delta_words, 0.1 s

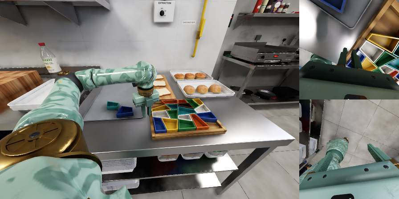R 397 213 -186, 0 100 0, 63 0 -77, 110. L -15 350 391, 1 100 0, 91 -1 40, 15. Base. Head 50 34. Camera 1300, 0 56 83, 100 0 0

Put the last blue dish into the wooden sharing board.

R right 0 tipaway 0 L left 46 up 1 away 44 ccw 21 B500500500
